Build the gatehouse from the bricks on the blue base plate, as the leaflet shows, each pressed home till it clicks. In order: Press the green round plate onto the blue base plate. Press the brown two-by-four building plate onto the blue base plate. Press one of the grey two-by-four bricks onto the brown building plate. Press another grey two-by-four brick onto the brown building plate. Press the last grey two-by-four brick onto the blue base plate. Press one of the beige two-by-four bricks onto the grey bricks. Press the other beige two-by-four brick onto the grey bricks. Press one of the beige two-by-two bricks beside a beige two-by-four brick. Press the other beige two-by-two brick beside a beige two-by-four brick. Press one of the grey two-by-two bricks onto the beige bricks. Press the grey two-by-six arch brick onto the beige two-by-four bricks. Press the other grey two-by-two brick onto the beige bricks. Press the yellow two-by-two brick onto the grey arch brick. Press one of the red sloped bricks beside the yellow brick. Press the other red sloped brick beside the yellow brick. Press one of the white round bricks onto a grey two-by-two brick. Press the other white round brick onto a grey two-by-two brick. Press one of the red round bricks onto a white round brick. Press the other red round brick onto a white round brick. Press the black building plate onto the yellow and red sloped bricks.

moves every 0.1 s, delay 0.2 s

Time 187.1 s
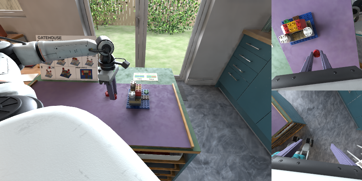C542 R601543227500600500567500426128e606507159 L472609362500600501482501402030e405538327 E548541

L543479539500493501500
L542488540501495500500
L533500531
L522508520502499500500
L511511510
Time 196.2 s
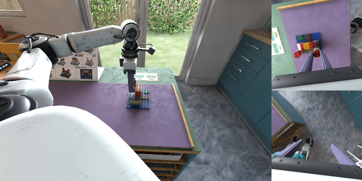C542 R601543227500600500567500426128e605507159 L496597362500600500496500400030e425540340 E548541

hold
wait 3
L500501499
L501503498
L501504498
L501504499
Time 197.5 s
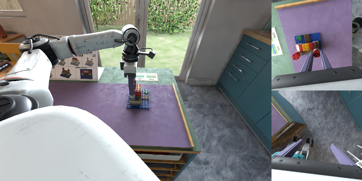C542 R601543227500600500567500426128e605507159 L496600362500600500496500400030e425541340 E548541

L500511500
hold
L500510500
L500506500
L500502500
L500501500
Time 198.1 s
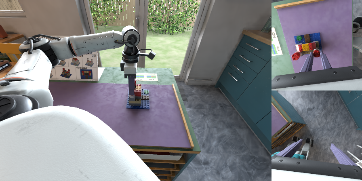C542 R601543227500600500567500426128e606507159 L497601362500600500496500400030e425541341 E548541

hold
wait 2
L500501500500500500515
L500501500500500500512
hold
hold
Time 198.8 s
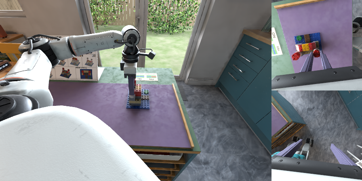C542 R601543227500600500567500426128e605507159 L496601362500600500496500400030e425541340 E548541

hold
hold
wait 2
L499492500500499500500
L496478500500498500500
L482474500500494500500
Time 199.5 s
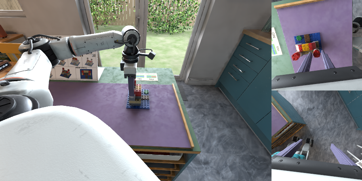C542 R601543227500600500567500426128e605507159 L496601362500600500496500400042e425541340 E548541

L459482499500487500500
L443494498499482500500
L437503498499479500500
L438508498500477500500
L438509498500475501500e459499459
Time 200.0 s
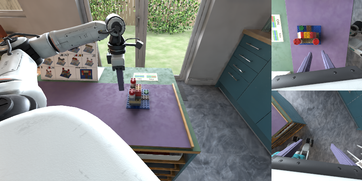C542 R601543227500600500567500426128e606507159 L480592361500600500514500401042e412539333 E548541

L438509498500473501500e466499458
L438510498499472500500e470499457
L437510498499470500500e476498459
L438510498500469501500e480498460
L438509498500469501500e484497462
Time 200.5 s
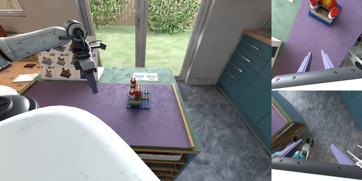C542 R601543227500600500567500426128e605507159 L449596360500600500555500416042e391537309 E548541

L438509498500469501500e488500467
L438509498500469501500
L438510499500469501500
L438510498500470501500e496500482
L438509498500471501500e497502486
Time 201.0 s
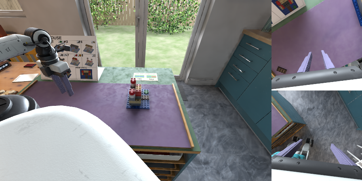C542 R601543227500600500567500426128e605506159 L415602359501600500593499462042e382537289 E548541

L438509498500472501500e498504490
L438509499501474501500
L438510499501476501500
L438510499500478501500
L440513499500481501500
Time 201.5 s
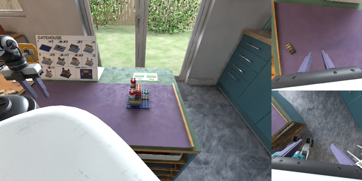C542 R601543227500600500567500426128e605507159 L376607357501600500597499523042e381538283 E548541

Re500500499 L443517500500485501500e505512522
L455519500501491501500
L473520501
L487515501500500502500
L496507502
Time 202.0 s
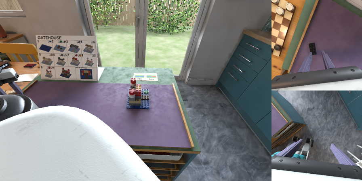C542 R601543227500600500567500426128e605507159 L345616356501600500585499553042e383542292 E548541

hold
hold
hold
hold
L500503501500500500493
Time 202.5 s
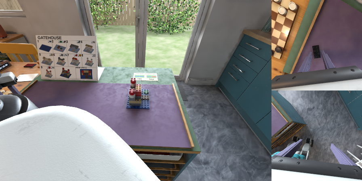C542 R601543227500600500567500426128e605507159 L342620356500600500585500553042e384544295 E548541

L499506502
L499507502
L500505501
L500503499500499500500
hold
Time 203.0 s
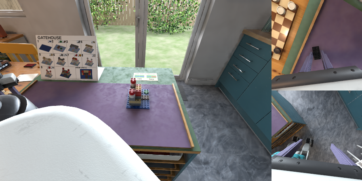C542 R601543227500600500567500426128e605506159 L341622357500600500585500553035e385545296 E548541

L500500500
hold
hold
hold
L500500500500500500465
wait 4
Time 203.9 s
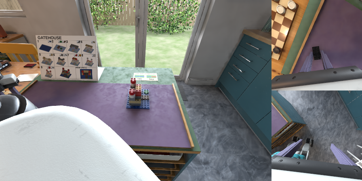C542 R601543227500600500567500426128e605507159 L342622357500600500584500554025e385545296 E548541

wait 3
L502486500500501500500
L509473501
L527471502500502500500
L546476504500504499500e493490478
L556482505500505499500
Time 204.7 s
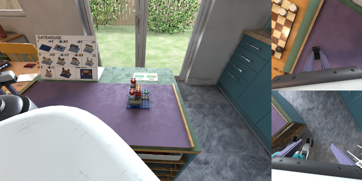C542 R601543227500600500567500426128e605506159 L343617357500600500585500553025e384542294 E548541

L559487506500506499500
L560490505499506499500
L561492506499506498500e500499500
L561492506500507498500e502501506
L561492506500508499500e502500509
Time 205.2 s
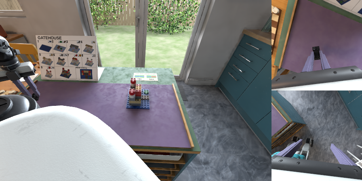C542 R601543227500600500567500426128e605507159 L372607360499600500589501545025e381536285 E548541

L561492505499508499500e504500516
L560491506499508499500e506498522
L560492506499508499500e507499523
L560491506500508499500e509499526
L559492505500508500500e512501530
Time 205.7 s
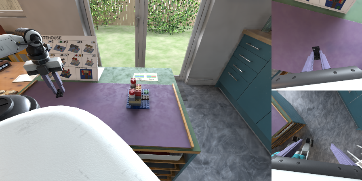C542 R601543227500600500567500426128e605507159 L402603362499600500594501533025e383536291 E548541

L559491506500508500500e516503535
L560491506500508499500e518503535
L560491506500507499500e522504537
L559492505500507500500
L559491506500507499500
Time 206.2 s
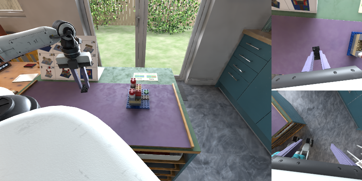C542 R601543227500600500567500426128e605506159 L439597366500600500599500516025e391537309 E548541

L559491506500507499500
L559492506500507500500
L559492506500506500500
L559492506500505499500
L558494506501504499500
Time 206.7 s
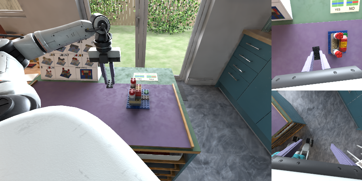C542 R601543227500600500567500426128e605507159 L468593369500600500600500504025e409539331 E548541

L555497505501503500500
L543503504
L527509503501501499500
L512511502e506500502
L503508501500500499500
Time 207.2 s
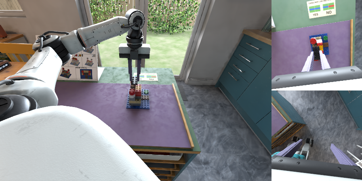C542 R601543227500600500567500426128e605506159 L501590372499600500600501496025e435540344 E548541

L500505500
L500504499
hold
hold
hold
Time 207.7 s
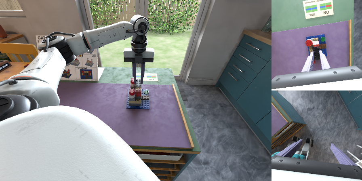C542 R601543227500600500567500426128e605507159 L505595373500600500600500496025e436541344 E548541

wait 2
L500502501
L501505502
L501509502
L501511501
L501510500
L500509500
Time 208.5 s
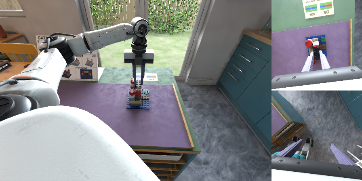C542 R601543227500600500567500426128e605507159 L505596373500600500600500496025e437542344 E548541

L500508500
L500508500
L500506500
L500508500
L500510500
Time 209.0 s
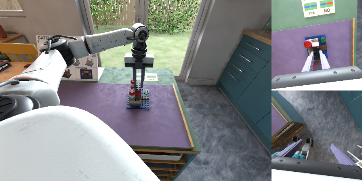C542 R601543227500600500567500426128e606507159 L505601373500600500600500496025e436543344 E548541

L499511500
L499513500
L500514500
L500514500
L500514500
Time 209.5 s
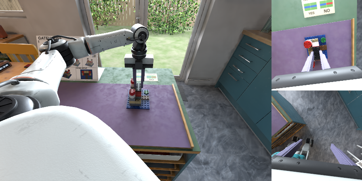C542 R601543227500600500567500426128e606507159 L505602374501600501600499496025e436543345 E548541

hold
L499513500
L499508500
L499502500
L500501500
hold
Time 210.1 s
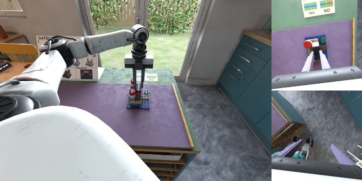C542 R601543227500600500567500426128e606507159 L505602374501600501600499496025e436543345 E548541

hold
hold
L500501500500500501515
hold
hold
hold
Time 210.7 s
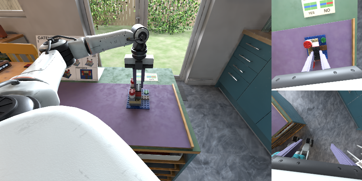C542 R601543227500600500567500426128e606507159 L505602373500600501600500496025e436543344 E548541

hold
hold
hold
hold
L500497500
L500486500
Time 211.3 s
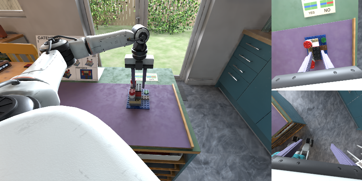C542 R601543227500600500567500426128e605507159 L505602373499600500600501496040e436543344 E548541

L498473499
L488462498
L475459497
L459471495
L448486493499500500500
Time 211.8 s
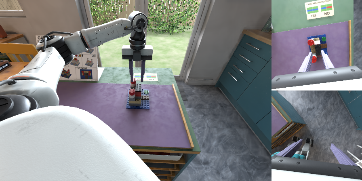C542 R601543227500600500567500426128e605507159 L503592373500600501600500496040e435541344 E548541

L444495491
L446499492
L459500494
L474501496
L488501498
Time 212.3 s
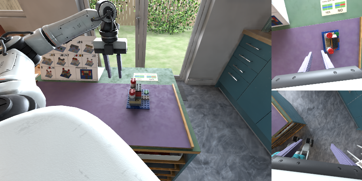C542 R601543227500600500567500426128e606507159 L476583369500600501600500496040e413538333 E548541

hold
hold
hold
hold
hold
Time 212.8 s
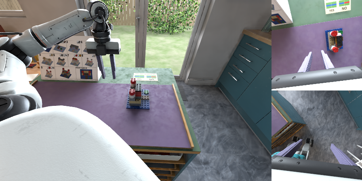C542 R601543227500600500567500426128e605507159 L469583368500600500600500496040e408538330 E548541

hold
hold
hold
hold
hold
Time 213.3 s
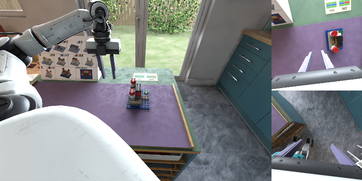C542 R601543227500600500567500426128e605507159 L469583368500600500600500496040e408538330 E548541

hold
hold
hold
hold
hold
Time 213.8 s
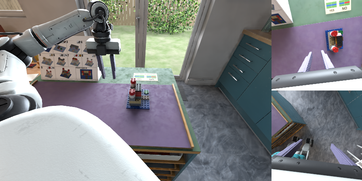C542 R601543227500600500567500426128e605507159 L469583368500600500600500496040e408538330 E548541

done
